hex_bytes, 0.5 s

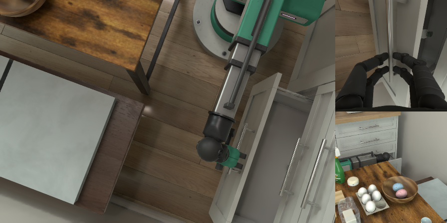R 245 989 -96, 50 85 -19, 80 -53 -29, 6, tips 18 -11 146, 18 10 146, -18 10 146, -18 -11 146. Camera 1213, 0 100 8, 100 0 0

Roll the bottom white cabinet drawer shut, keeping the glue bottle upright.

7FDBBBA60800800800FFF800800800800800800800800800800800800
